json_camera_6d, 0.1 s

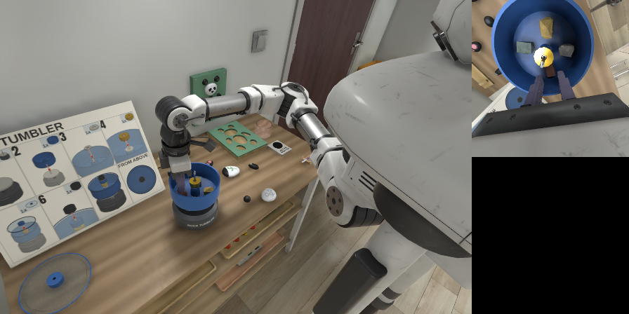R -157 75 718, -8 77 63, 35 61 -71, 29. Base. Camera 671, 8 -77 -63
{"arm": {"position": [-0.157, 0.075, 0.718], "rotation": [0.934, -0.167, 0.317, 0.350, 0.614, -0.708], "gripper": 0.029}, "base": [0.000, 0.000, 0.000]}

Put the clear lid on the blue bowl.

{"arm": {"position": [-0.167, 0.052, 0.687], "rotation": [0.989, -0.049, 0.141, 0.139, 0.637, -0.758], "gripper": 0.048}, "base": [0.000, 0.000, 0.000]}
